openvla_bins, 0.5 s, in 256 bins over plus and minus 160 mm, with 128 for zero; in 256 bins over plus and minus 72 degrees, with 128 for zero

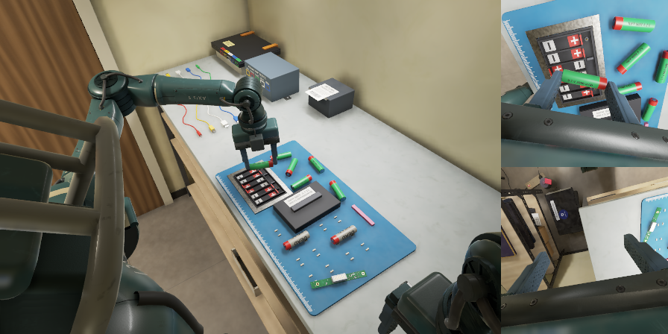R 190 220 318, 10 73 68, -48 -56 68, 110. L 28 -14 825, 16 71 69, 98 -17 -6, 64. Base. Camera 634, -10 -73 -68

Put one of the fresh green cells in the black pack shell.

128 128 128 128 128 128 255 101 127 158 122 102 101 125 128 128 128
